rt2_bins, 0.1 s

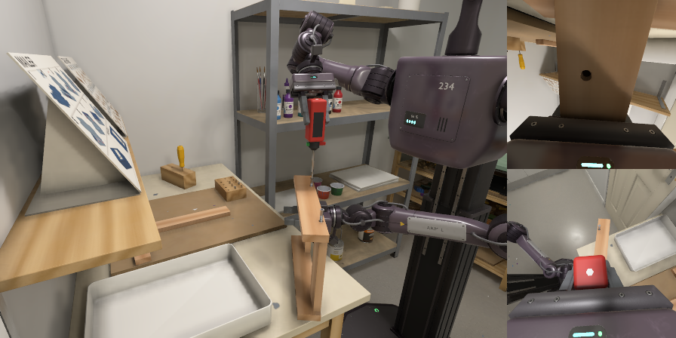R 418 -112 426, 17 53 -83, 95 -32 -1, 42. L 462 -159 129, 86 -50 0, 50 86 1, 59. Base. Camera 890 482 574, -41 -84 -36, -90 44 -1

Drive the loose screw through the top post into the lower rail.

0 128 128 128 128 128 128 182 128 128 128 128 128 128 141 128 128 128
